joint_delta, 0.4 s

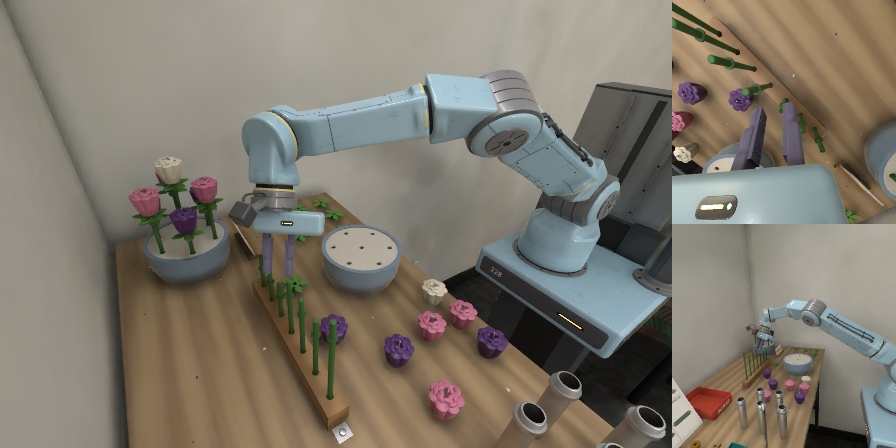R joints 1 56 -39 57 33 93 57, 744 -117 152, 26 38 -89, 83 -56 1, 21. Torso joints 502. Base. Camera 870 260 482, -45 -71 -54, -85 52 3

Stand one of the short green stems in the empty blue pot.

R502521510529526456485500 B500500500
